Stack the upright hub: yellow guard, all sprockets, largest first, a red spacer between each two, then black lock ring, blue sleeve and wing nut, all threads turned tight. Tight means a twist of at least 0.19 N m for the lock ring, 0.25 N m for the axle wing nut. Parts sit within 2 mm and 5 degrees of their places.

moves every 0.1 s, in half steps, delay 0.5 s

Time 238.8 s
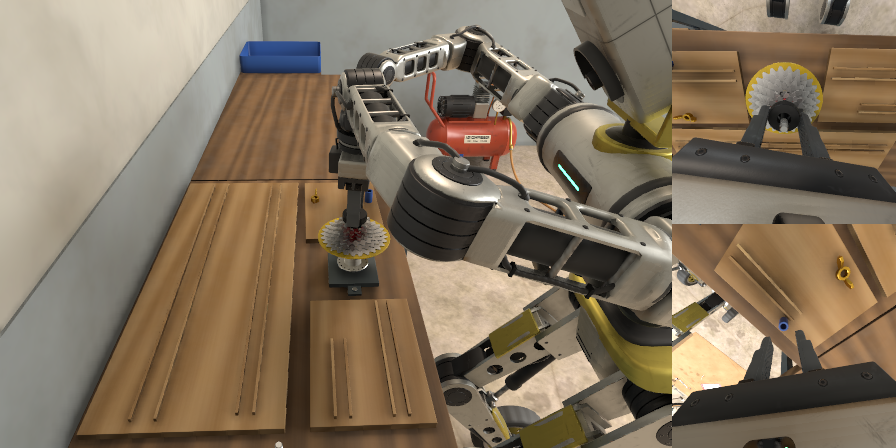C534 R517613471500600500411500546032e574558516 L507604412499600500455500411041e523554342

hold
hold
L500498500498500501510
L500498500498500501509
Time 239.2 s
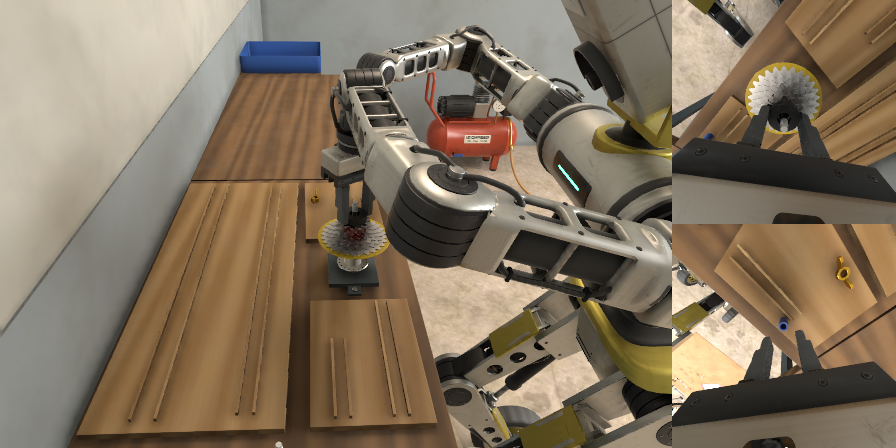C534 R517613471500600500411500546032e574558516 L507604412500600500413500451041e522556342

hold
hold
L500502500500484500500
L500500500500444500500
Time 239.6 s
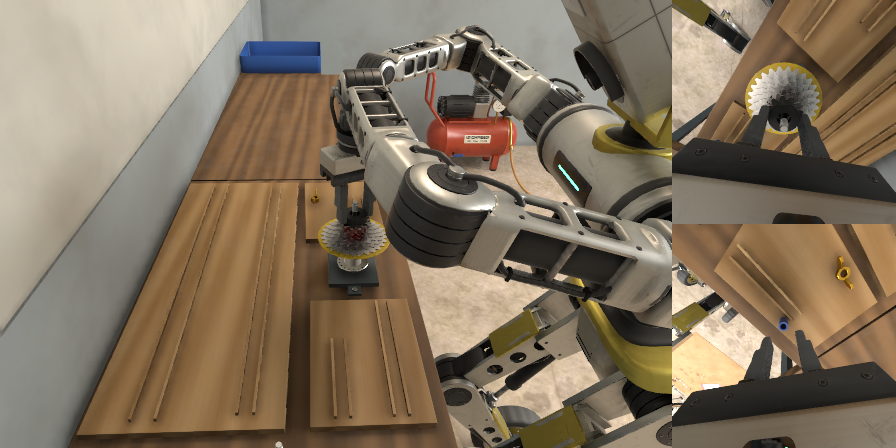C534 R517613471500600500411500546032e574558516 L507604412500600500412500453043e522556342

L500500500503410501500
L500500500501400502500e503486498
L499500498500398500500
L500500500502398499500
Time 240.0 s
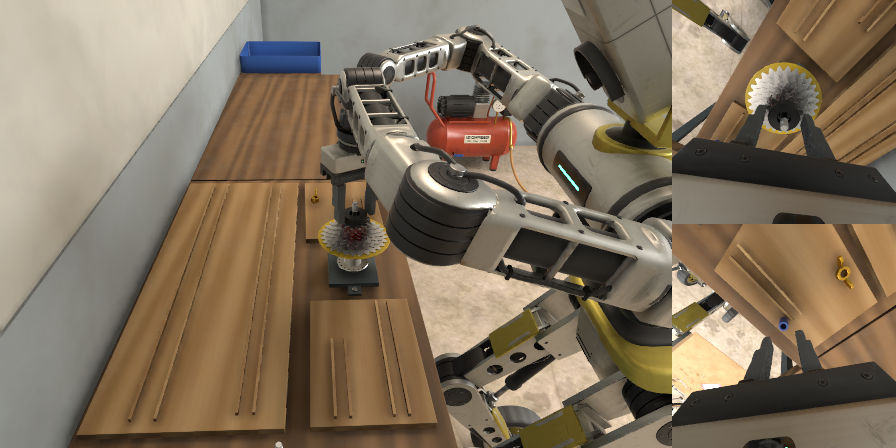C534 R517613471500600500411500546032e574558516 L507604412499600499414499449050e523556342

L500500500500398500500e504486499
L500500500500398500500
L501500502501398502500
L499500498501398502500e504486499
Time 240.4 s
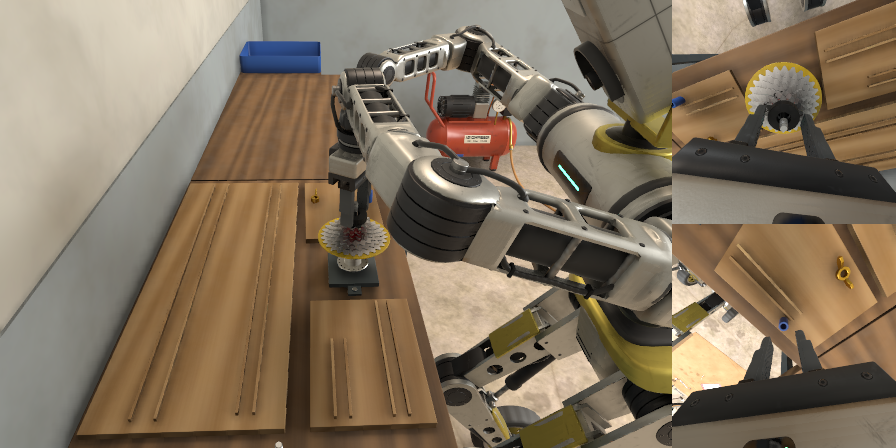C534 R518613471500600500411500546032e574558516 L507604412499600499470499405050e523554342

L501500497500398500500
L500500500502398499500e506482501
L501500502503398501500
L500500500500398500500
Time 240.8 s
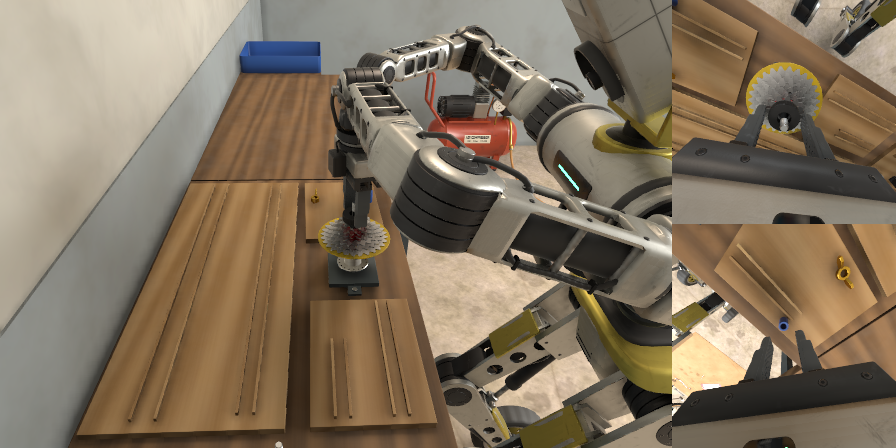C534 R517613471500600500411501546032e574558516 L507604412499600500555500416050e524552342

L500500500500398500500e507484503
L500500500500398500500
L500498500503398501500
L500500500503398501500e508480502
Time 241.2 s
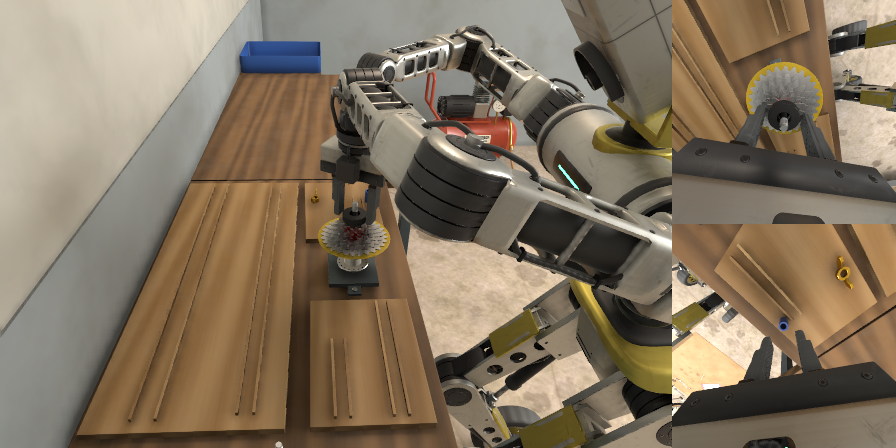C534 R517613471500600500411500546032e574558516 L507604412499600500598501480050e525548342

L500500500500398500500
L500500500500398500500
L500500500502398499500e511478505
L500500500502398499500
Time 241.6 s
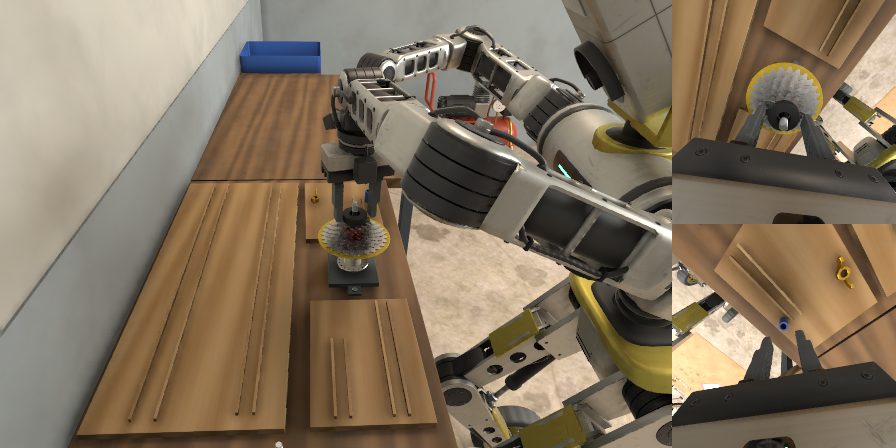C534 R517613471500600500411501546032e574558516 L507604412499600500583501555050e526545343

L500500500501398502500
L500500500501400502500e512478507
L500498500500416500500
L500500500500454500500
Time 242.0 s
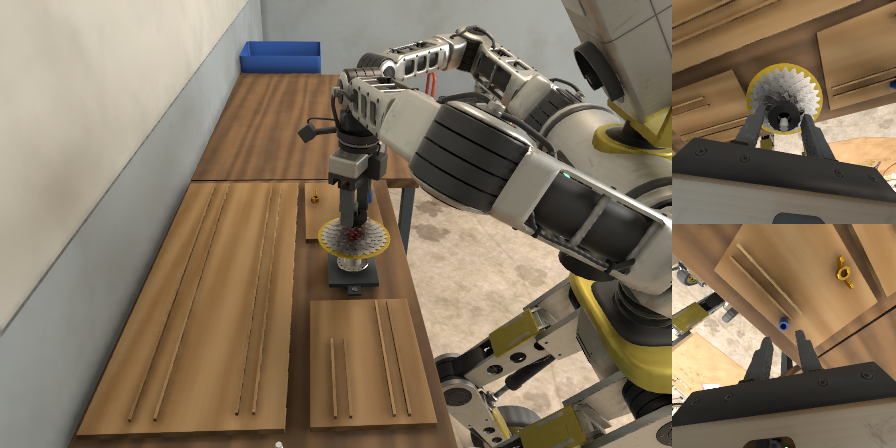C534 R517613471500600500411500546032e574558516 L507604412500600500520500598050e528540344

hold
hold
L500498500500500500481
hold
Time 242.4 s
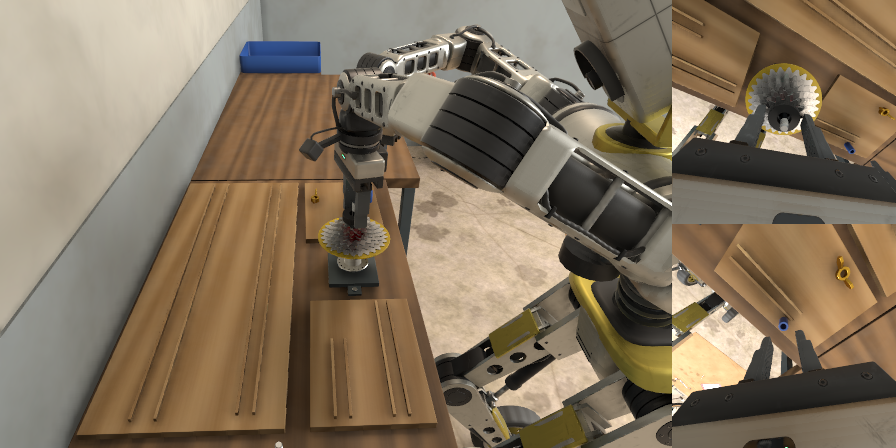C534 R518613471500600500411500546032e574558516 L507604412499600499455500589050e531536345

hold
hold
L502500499500504500500
L502500499500534500500
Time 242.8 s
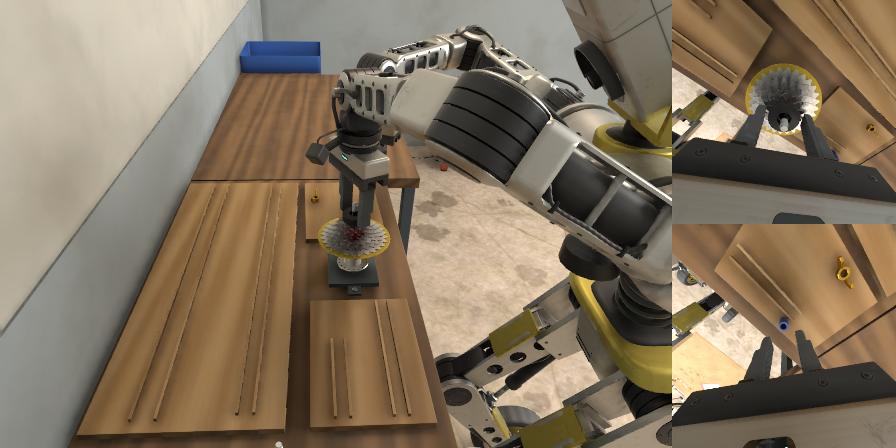C534 R518613471500600500411500546032e574558516 L507604412499600499453500588041e531535346

L502500499499574498500e492514496
L502500499499594498500
L502500499499600498500
L502500499499600498500e489518495
L502500499497598499500
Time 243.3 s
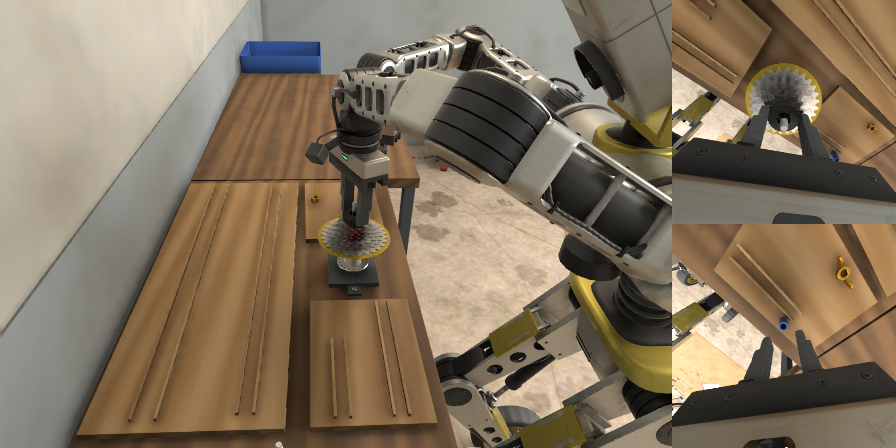C534 R517613471500600500411501546032e574558516 L507604412499600500462500593041e530536345

L502500499497598499500
L502500499497598499500e493518497
L502500499498598501500
L502500499498600501500
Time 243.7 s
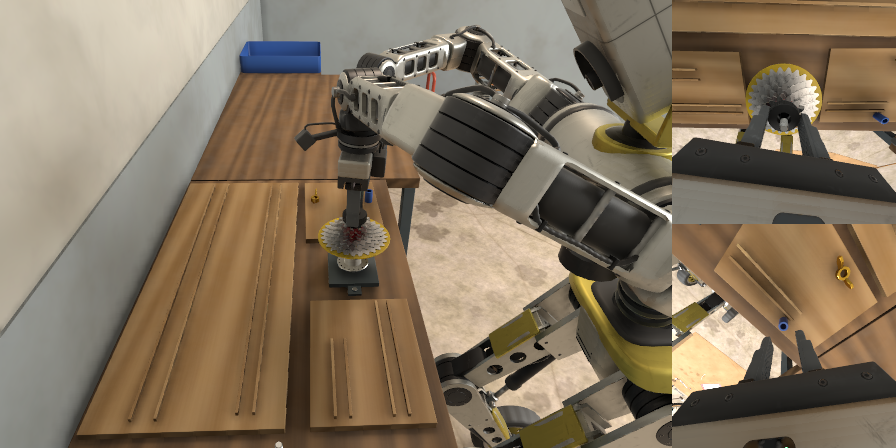C534 R517613471500600500411500546032e574558516 L507604412499600500535500594041e528540344

L502500499497600499500e496512501
L502500499498598501500
L501500497498598501500
L501500497498600501500e496512501
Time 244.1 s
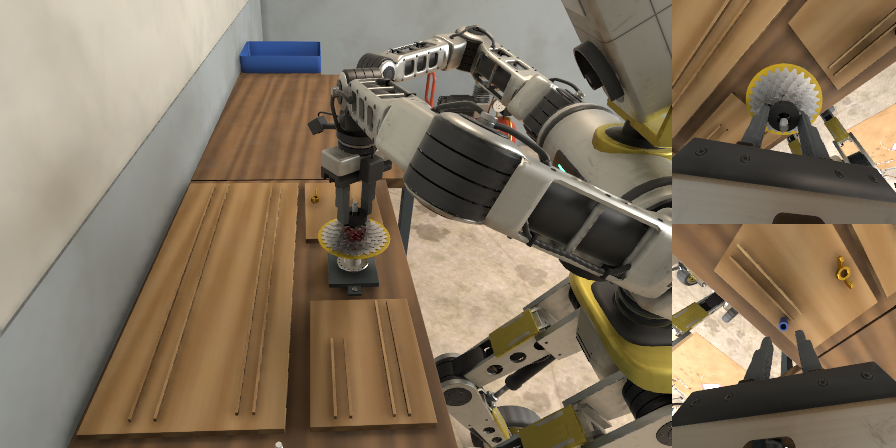C534 R517613471500600500411501546032e574558516 L507604412499600500593500536041e526545342

L499498498498598501500
L499498498498598501500
L499498498498598501500e497510499
L499498498498598501500
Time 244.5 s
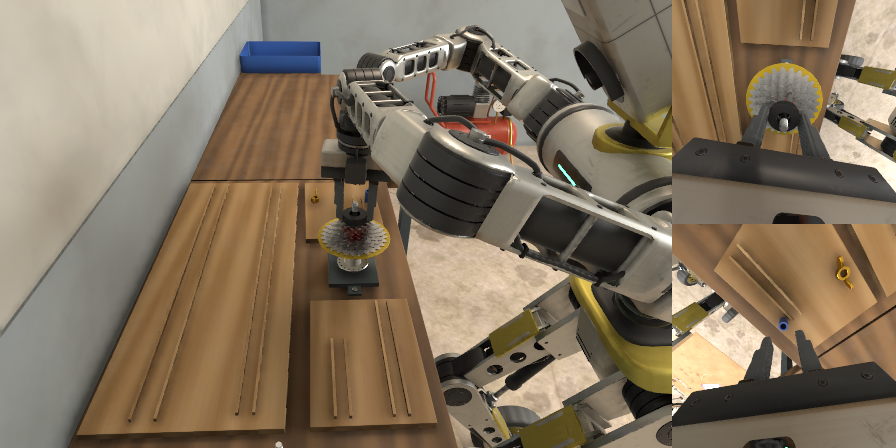C534 R517613471500600500411500546032e574558516 L507604412500600500595500470041e525549342

L499498498498600501500
L500498500498598501500e497510502
L500498500497584499500
L500498500497568499500
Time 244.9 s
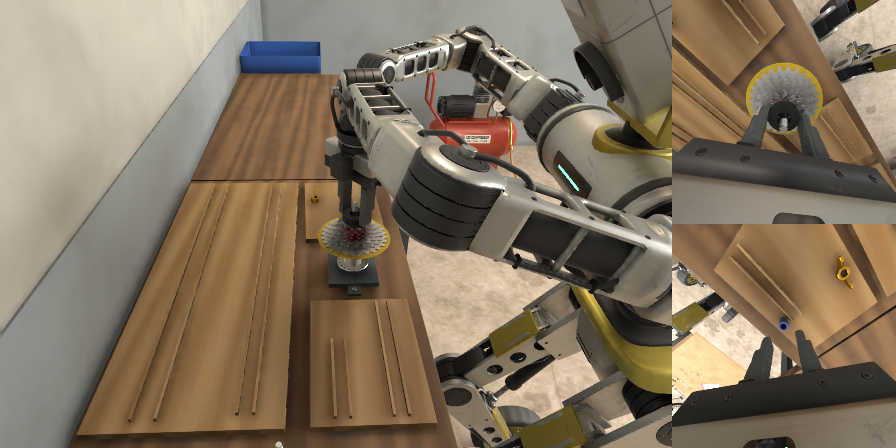C534 R517613471500600500411500546032e574558516 L507604412499600500549500413041e524551342

L500498500500560500500e499504498
L502500499500558500500
L502500499500538500500
L500500500500516500500
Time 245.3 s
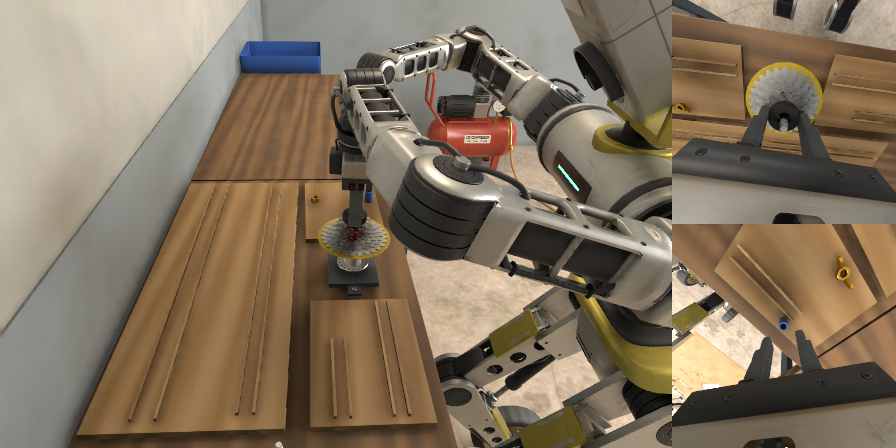C534 R517613471500600500411500546032e574558516 L507604412499600500481500402041e523554342

hold
hold
hold
hold
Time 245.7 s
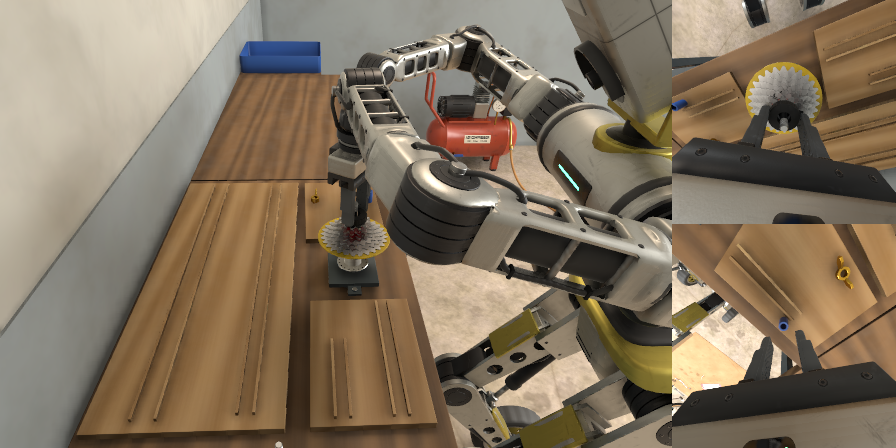C534 R517613471500600500411500546032e574558516 L507604412499600500445500417040e523555342

L500502500
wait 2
L500502500500516500500
L500502500500530500500
L500502500497538499500
L500502500497538499500e501498502
L500502500500524500500
hold
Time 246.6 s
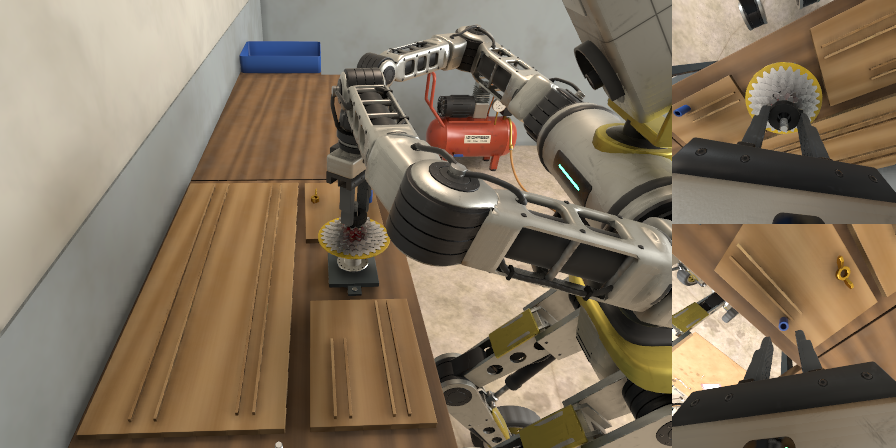C534 R518613471500600500411500546032e574558516 L507604412499600500439500420040e522556342

hold
R499526498 L500500500500502500516
R499550496501500502500
R501558497
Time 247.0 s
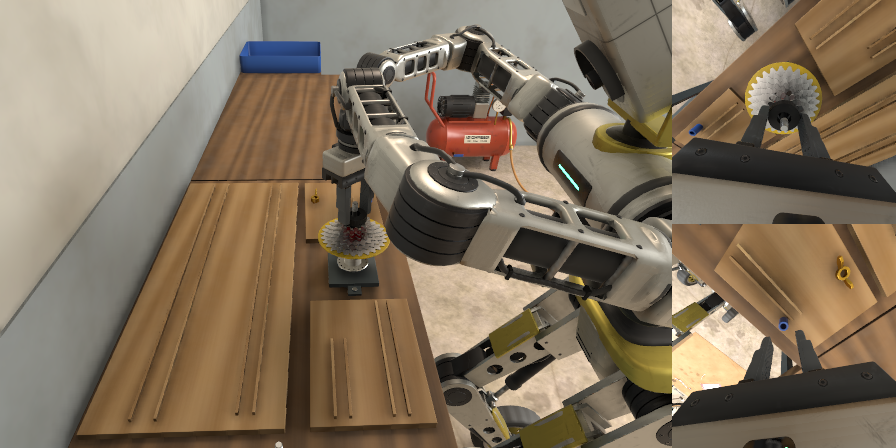C534 R517613471500600500411500546032e574558516 L507604412499600499425499434041e523556342

R500552500 L500496500
R500532500 L500480500
R500510500500500500468 L501462494
L503450476500492500500
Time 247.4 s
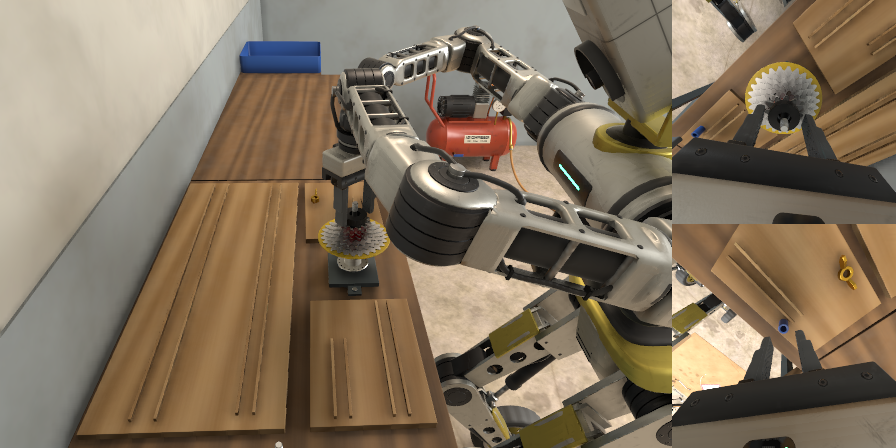C534 R517619470500600500411500546032e573559516 L507604412499600500425499434057e522556342

R500500500 L505450451500484500500
L510466426500476500500e507480428
L514484406500468500500e510488407
L514494399500466500500e515496401
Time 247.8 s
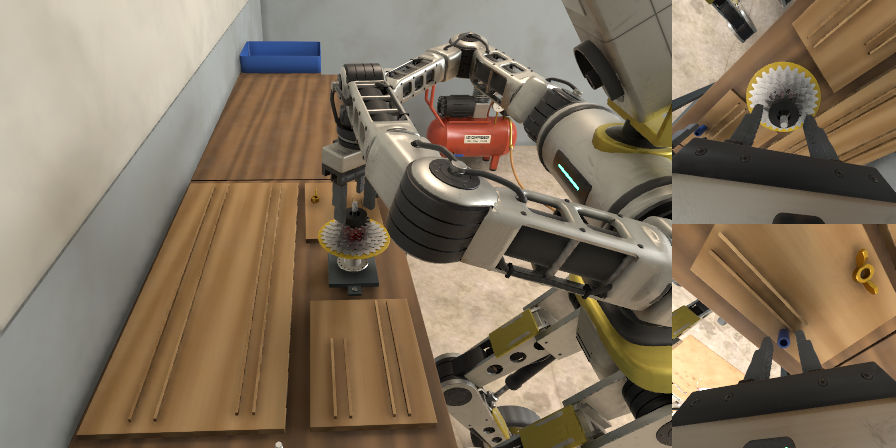C534 R517626470500600500411500546016e572562516 L507598411499600500425499434057e523554342

R500496500 L516496398500466500493e522500401
R500478500 L516500398499466498500e529504403
R499456496 L516502398499468498500e534508407
R497436481 L515506396499472498500e540514408
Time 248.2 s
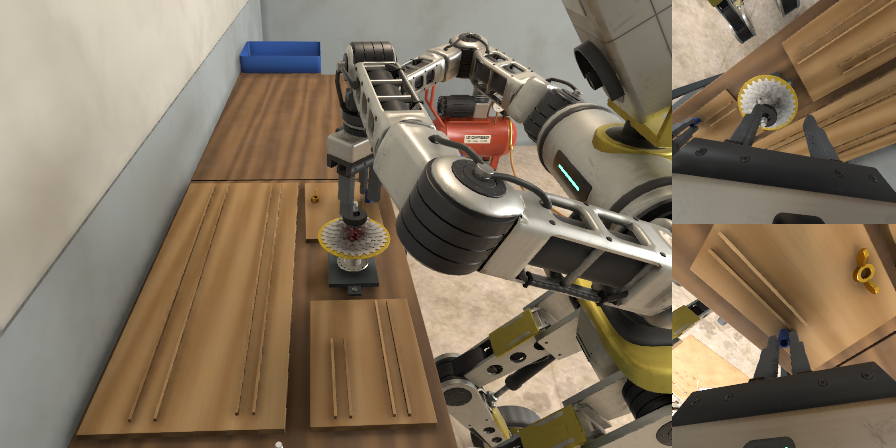C534 R517626470500600500411500546016e572562516 L509592396499600500437499422057e524550327

R493422464 L513508397500476500500e546518411
R489424445 L514510402500478500500e552518417
R486434430 L514512409499480498500e553518428
R485440421 L510510426499484498500
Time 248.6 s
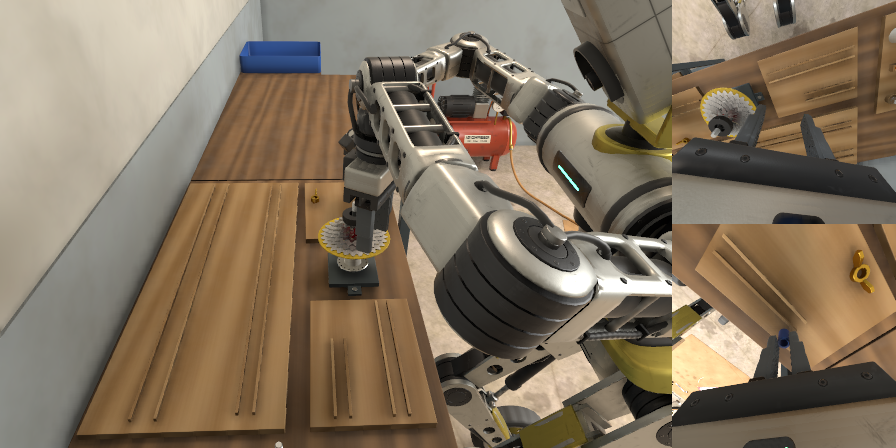C534 R517621470500600500411500546016e573561516 L512592374499600500459499409050e531551305

R484442419e451450449 L506506448499490498500
R484442419e456450445 L504502473500494500500
R486444418e457456442 L502500492500498500500
R485456414e455462436 L500500500
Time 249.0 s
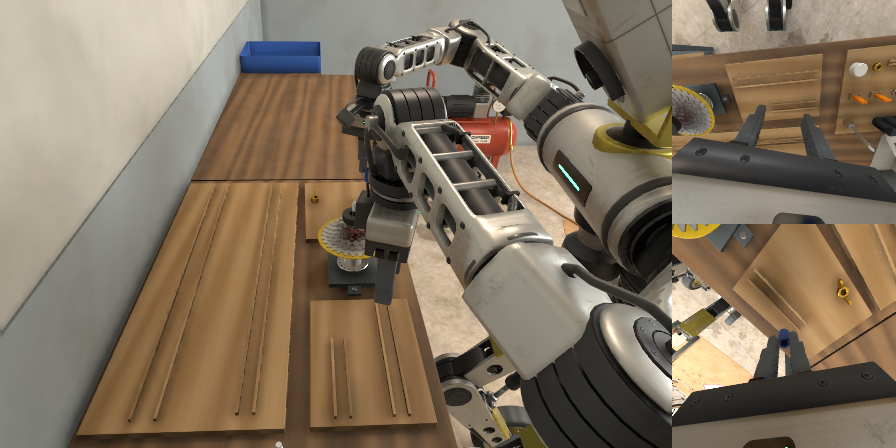C534 R515603456500600501411500546016e565552510 L516594350499600500477500403050e542555287

R482470409e455466429
R483486406
R483498410
R486506425
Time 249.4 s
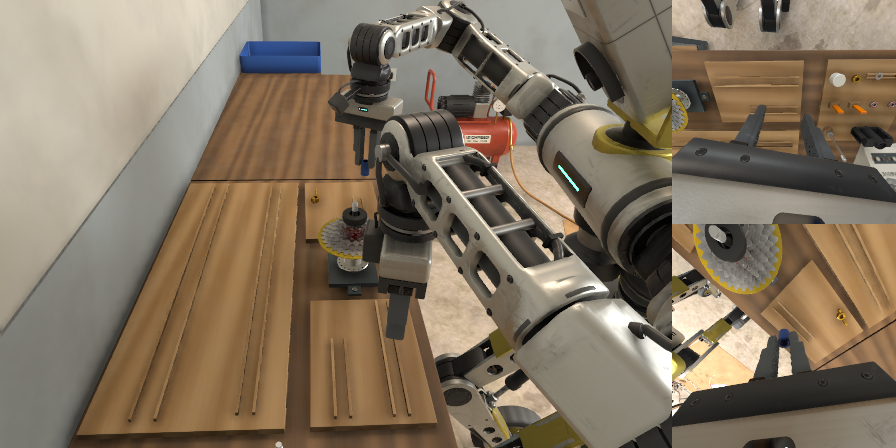C534 R512591437500600501411500546016e554541498 L516594345499600500481500402050e547557281

R490506446
R494504473
hold
R500500500
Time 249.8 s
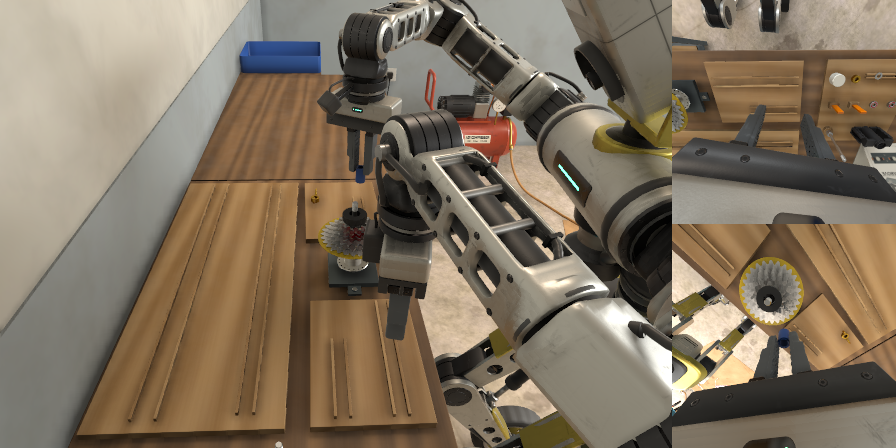C534 R508588417500600501411500546016e544536481 L516595345499600500481500402050e547557281

hold
hold
hold
hold
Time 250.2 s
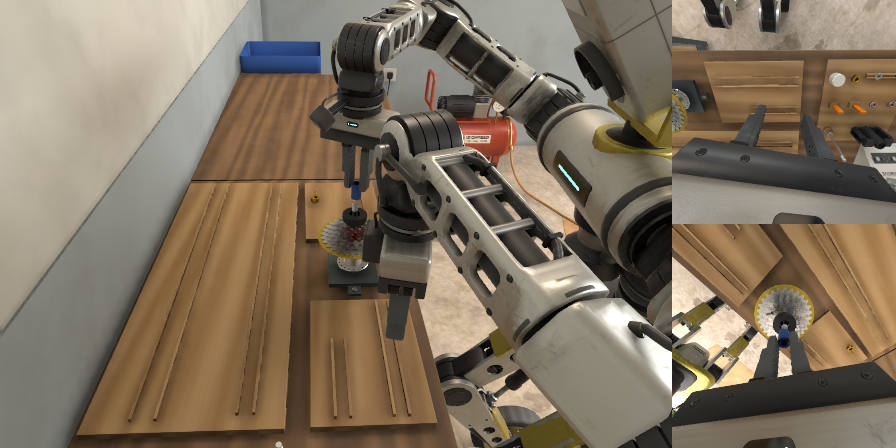C534 R507589412500600500411500546016e541536475 L516595345499600500481500402050e547557281

hold
R499506503
R499512503501500497500
R498512501e501498497
R500510500e502496499
R500508500
R500510500
R500516500
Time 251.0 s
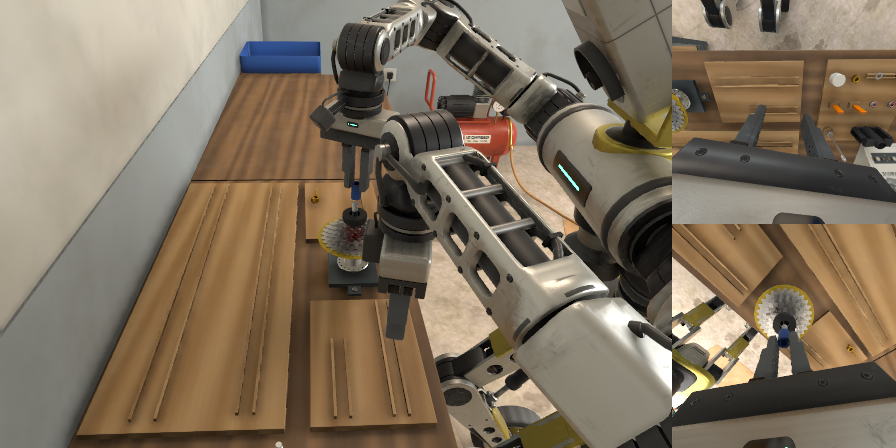C534 R507590412501600500411500546016e540536476 L516595345499600500481500402050e547557281

R500522500
R500528500
R500532500
R500528500
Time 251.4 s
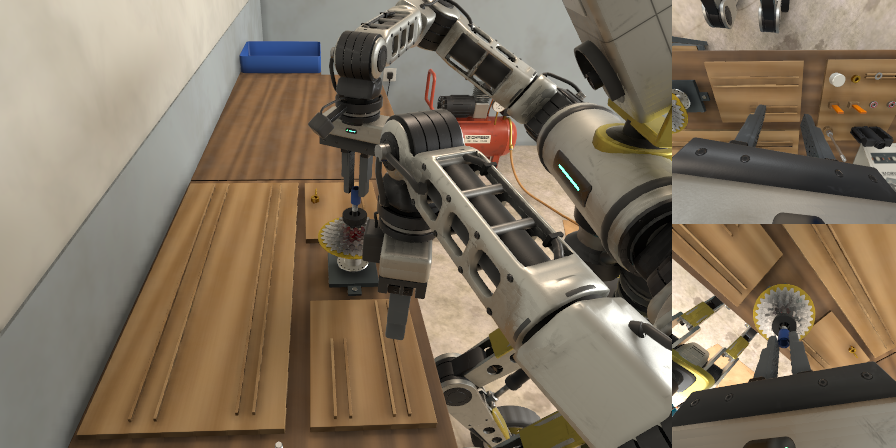C534 R507592412501600500411501546016e540536475 L516594345499600500481500402050e547557281

R500520500
R500512500
R500508500
hold
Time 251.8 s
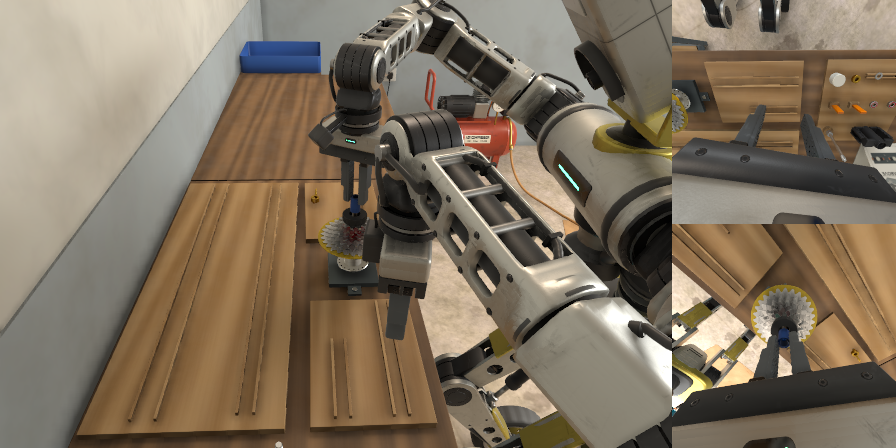C534 R507597412501600501411501546016e539539476 L516595345499600500481500402050e547557281

hold
hold
R500500500500500500516
hold
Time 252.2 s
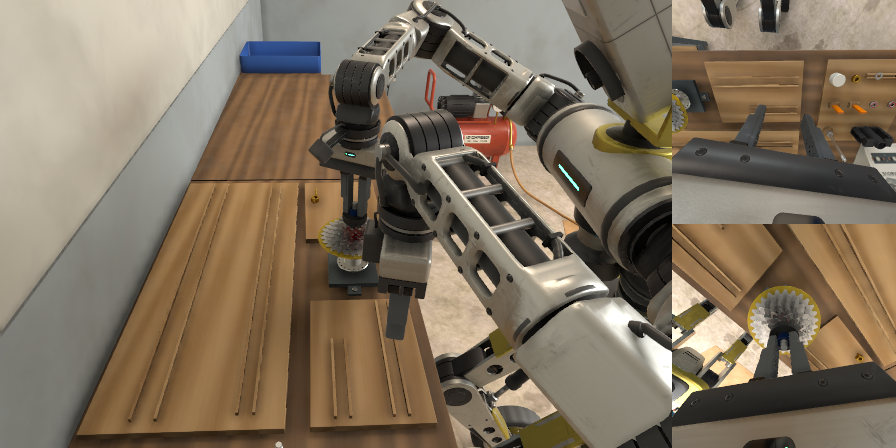C534 R507602412501600501411501546016e538540476 L516595345499600500481500402050e547557281

hold
hold
R501490502
R499470503
R493460519500496500500
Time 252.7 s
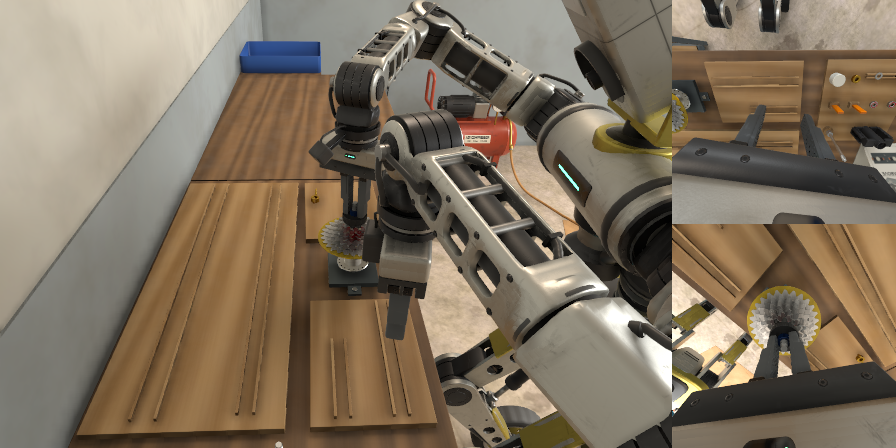C534 R507602412501600501411501546032e538541476 L516595345499600500481500402050e547557281

R483462547500490500503e521490527
R476472572498484501500e526498543
R470486588498480501500
R466502593501478502500
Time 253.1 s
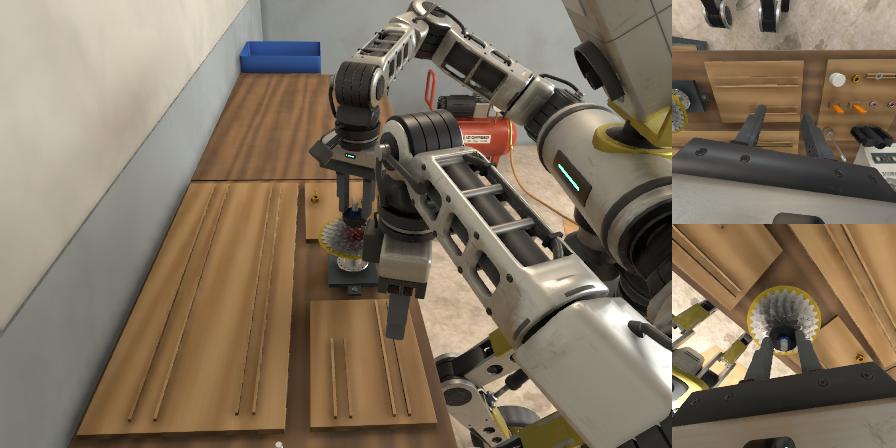C534 R507600413501600501411501546032e539540476 L516595345499600500481500402050e547557281

R468512592501478502500
R469522591500480500500e521524542
R470534588500484500500
R471546582501486502500
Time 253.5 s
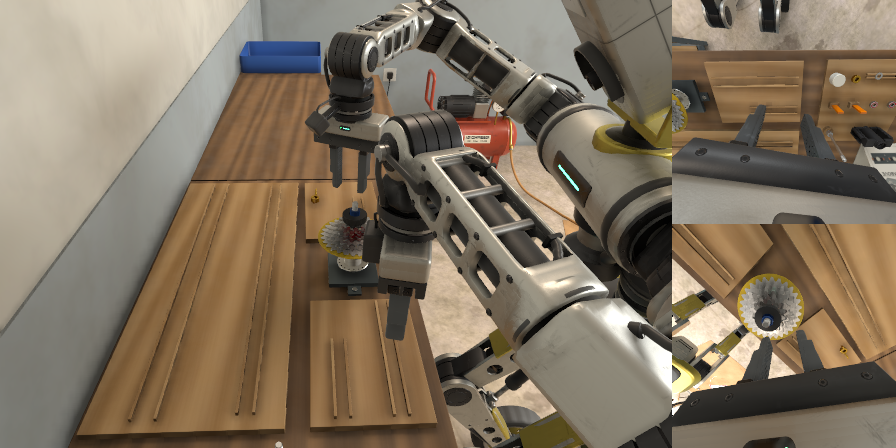C534 R502592427500600500407501536035e544540485 L517595345499600500481500402050e547557281

R473556578501488502500
R474560573500490500500
R476562569500490500500
R481554558501492502500e507520514
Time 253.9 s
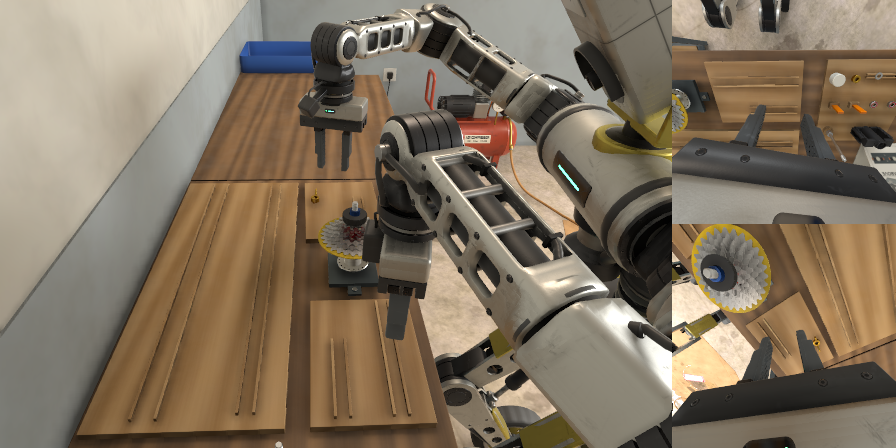C534 R495596445500600500403500523035e548546495 L516595345499600500481500402050e547557281

R486540543501494502500
R491522526
R495510511500498500500
hold
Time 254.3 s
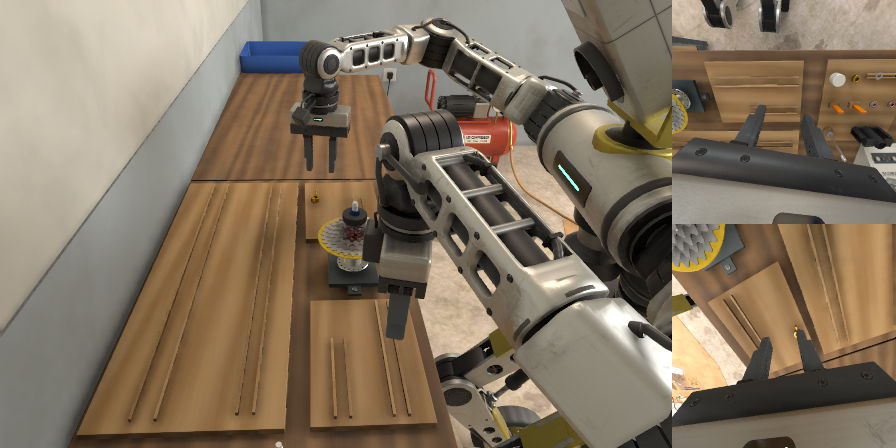C534 R489609462500600499401500514035e551555501 L516595345499600500481500402050e547557281

hold
hold
hold
hold
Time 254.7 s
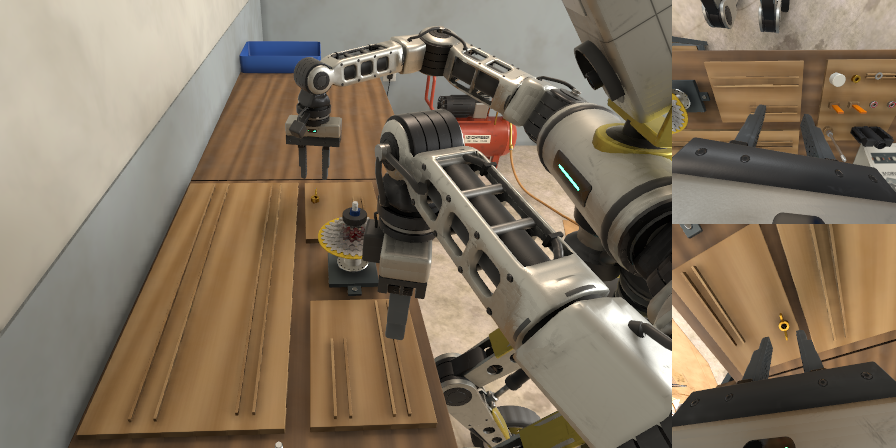C534 R487617470500600500400500509035e551557502 L516595345499600500481500402050e547557281

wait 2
R502526499
R503550498502502499500
R503560501
R502552499
R502532499
R500512500
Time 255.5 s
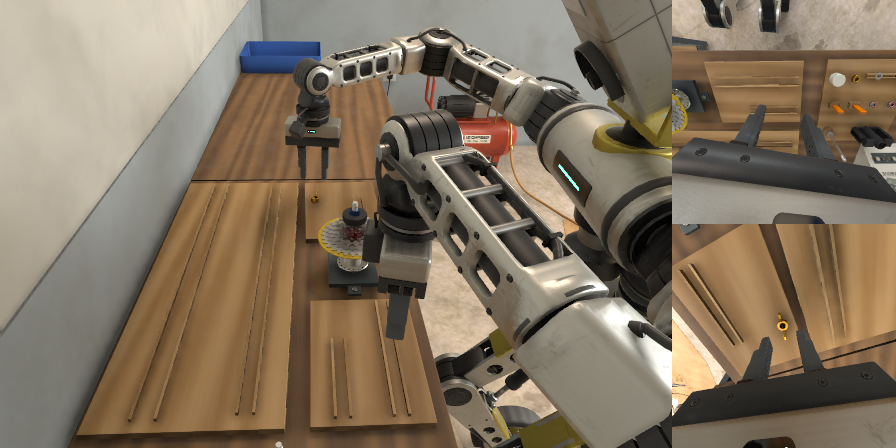C534 R486617470499600500400499509035e551557502 L516595345499600500481500402050e547557281

hold
hold
R500500500500500500465
hold
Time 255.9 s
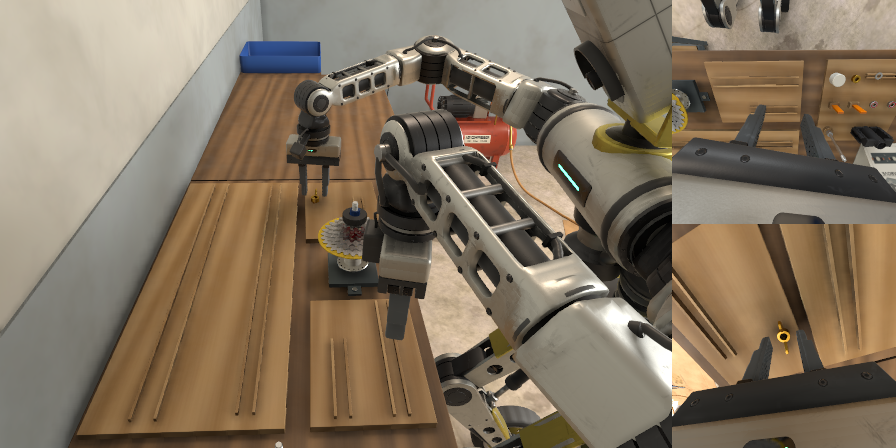C534 R487629470500600500400500510035e550562502 L516595345499600500481500402050e547557281

hold
hold
R500496500
R500478500
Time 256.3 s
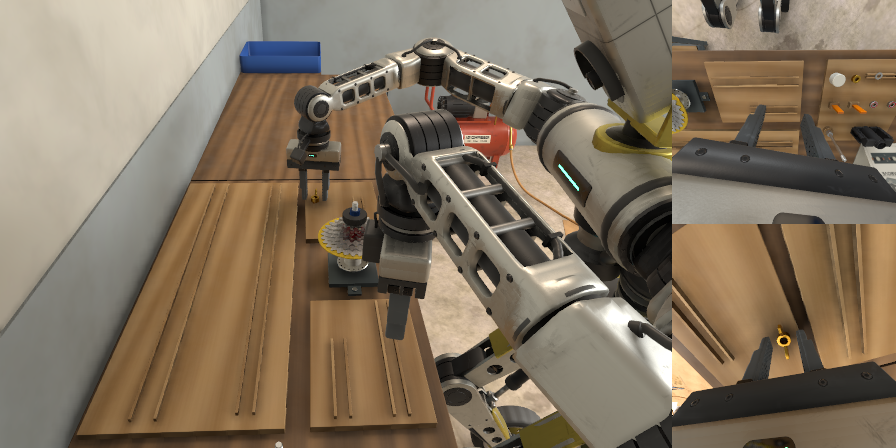C534 R487629470500600500400500510026e550562502 L516595345499600500481500402050e547557281

R502454496e504478499
R507432481e505468497
R512422463e502464492
R520426443e494466484
R525434426e491468480
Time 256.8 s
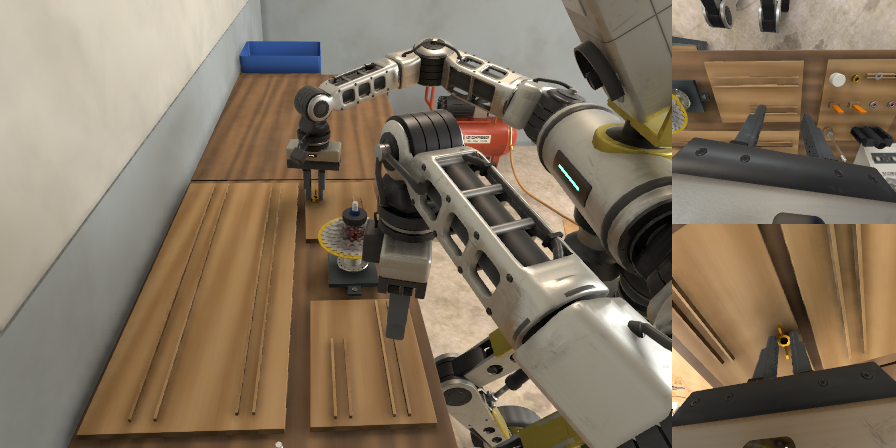C534 R487629470500600500400500510017e550561502 L516595345499600500481500402050e547557281

R526440420e488468475
R528442419e485466471
R528442419e485466467
R528444419e484466462
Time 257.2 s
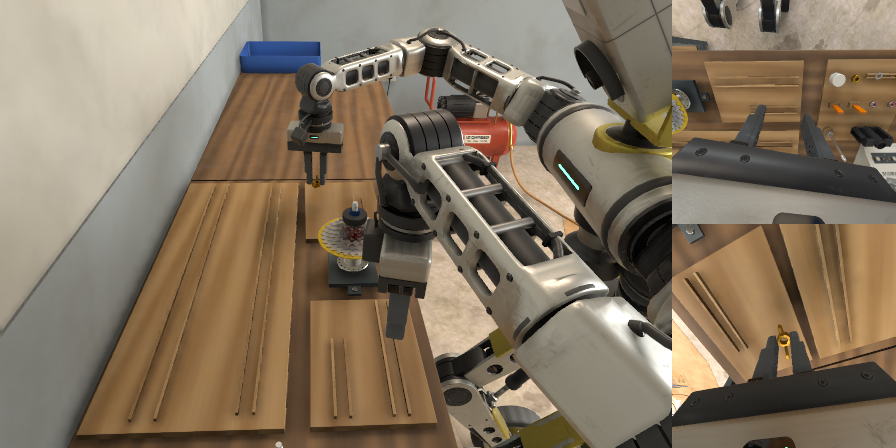C534 R490612462500600500401500510017e551554501 L516595345499600500481500402050e547557281

R530456415e482468459
R531468409e480470453
R531486407e478476450
R528498409
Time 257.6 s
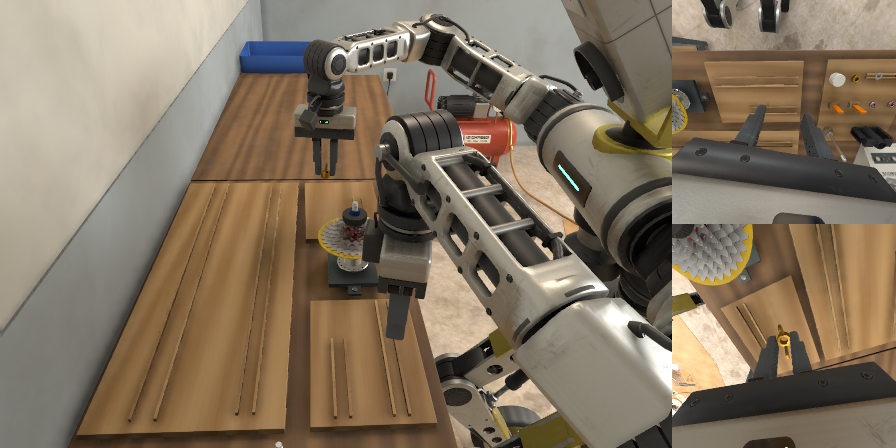C534 R495600446500600501400500510017e547546494 L516594345499600500481500402050e547557281

R523504427
R519506449
R511502473
R503500491
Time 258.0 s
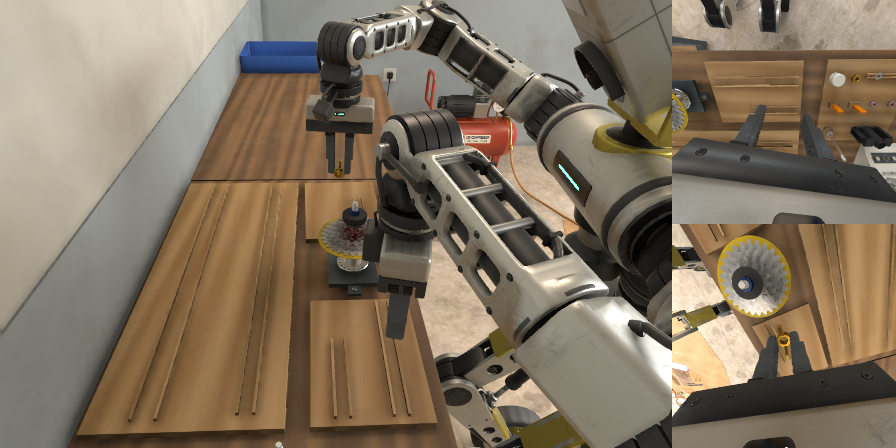C534 R503591424500600501401500510017e543540484 L516595345499600500481500402050e547557281

hold
hold
hold
hold
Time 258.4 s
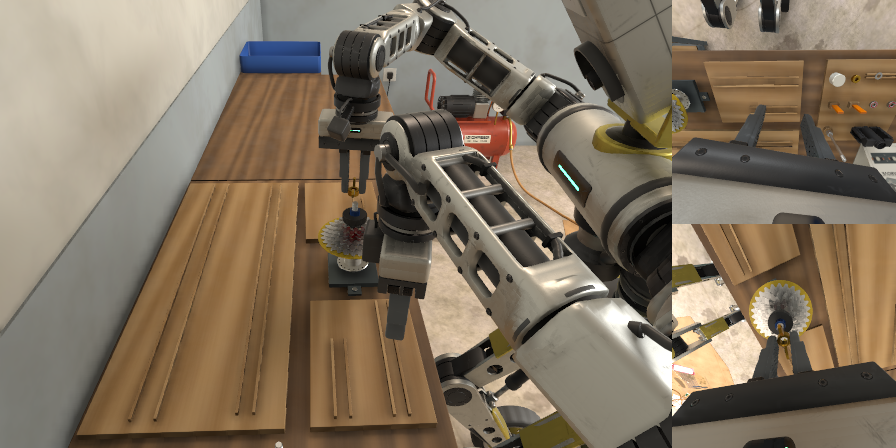C534 R507592412500600501401500510017e540538476 L516595345499600500481500402050e547557281

hold
R498508501499500503500
R500514500
R501514502
R500510500
R500508500
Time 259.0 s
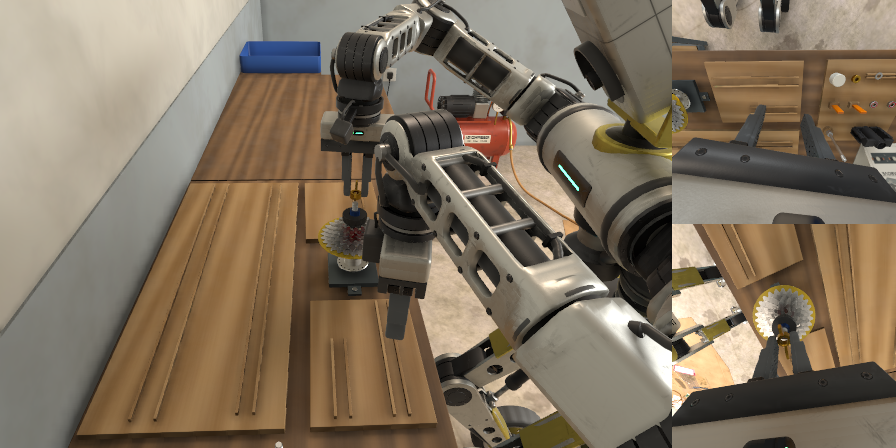C534 R507592412500600500400500510017e539538476 L516595345499600500481500402050e547557281

R500508500
R500508500
R500508500
R500506500
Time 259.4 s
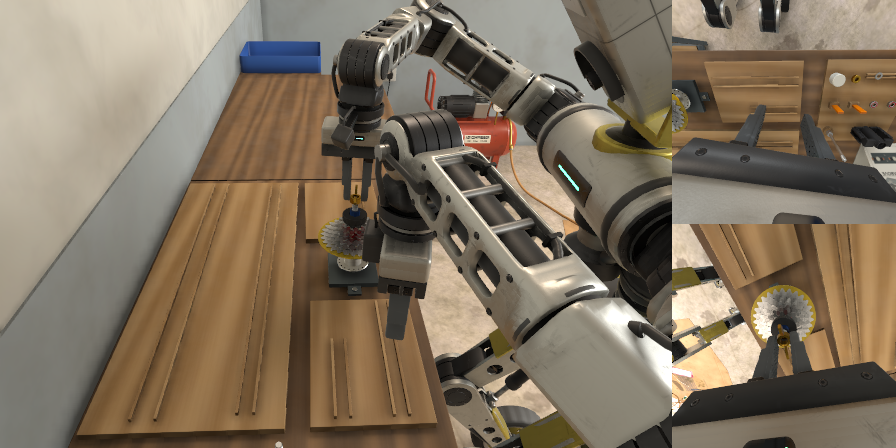C534 R507595412499600500401499510017e539540477 L516595345499600500481500402050e547557281

R500504500
hold
R500504500
hold
